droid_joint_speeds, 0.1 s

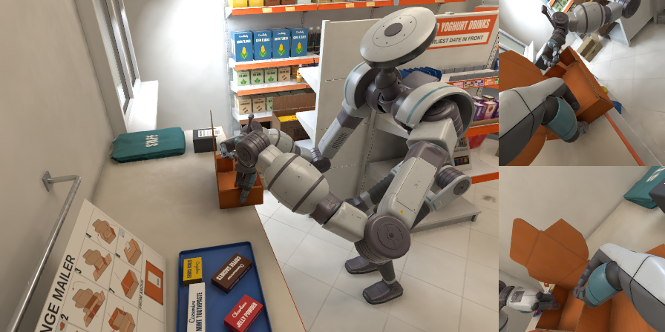R joints 50 16 3 113 72 -61 49, 747 -115 873, 6 99 -11, 99 -7 -7, 0, tips 26 46 152, 25 67 153, 9 54 91. L joints 93 37 -44 102 77 -89 -47, 764 122 841, 25 16 -96, 3 98 17, 0, tips 22 -45 152, 25 -71 153, 9 -57 78. Torso joints 277. Base. Camera 915 1000 1509, -18 -84 -52, -97 23 -3

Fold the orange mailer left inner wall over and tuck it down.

[0.00, 0.00, -0.01, 0.00, -0.01, 0.00, 0.00, 0.98, 0.000, 0.000, 0.000, 0.000, 0.000, 0.000, 0.000, 0.000, 0.000, -0.07, 0.01, 0.02, 0.00, 0.00, 0.07, -0.06, 1.00, -0.001, 0.012, 0.007, 0.000, 0.000, 0.000, 0.000, 0.000, 0.000, -0.001, 0.000, 0.000, 0.00]
